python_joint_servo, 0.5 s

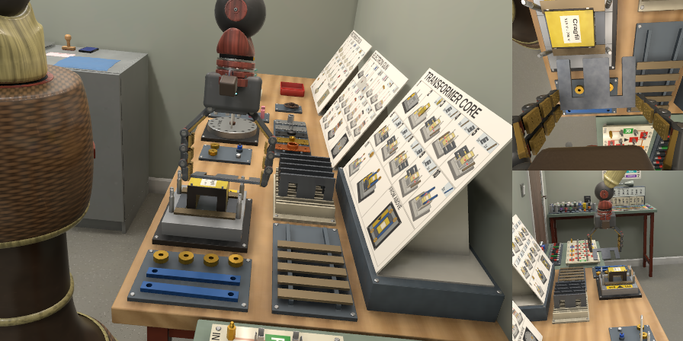R joints 48 29 13 104 -19 32 -97, 381 -462 145, -9 -16 -98, 91 -42 -1, 119. Torso joints 303. Base. Camera 113 -1156 498, 39 83 -41, 92 -39 9
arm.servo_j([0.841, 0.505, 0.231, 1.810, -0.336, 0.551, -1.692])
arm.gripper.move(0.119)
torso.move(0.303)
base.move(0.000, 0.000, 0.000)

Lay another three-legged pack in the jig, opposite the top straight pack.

arm.servo_j([1.049, 0.678, 0.250, 1.719, 0.211, 0.589, -2.362])
arm.gripper.move(0.110)
